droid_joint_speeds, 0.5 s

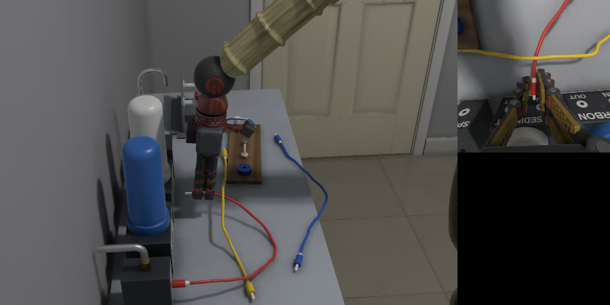R joints 26 47 20 64 0 42 0, 713 -327 921, 9 -5 -99, 43 90 0, 13. Torso joints 317. Camera 1125 622 1717, -37 -74 -56, -89 45 -1

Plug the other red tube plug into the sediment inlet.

[-0.01, 0.08, -0.03, -0.08, 0.03, 0.04, -0.10, 1.00, 0.000]
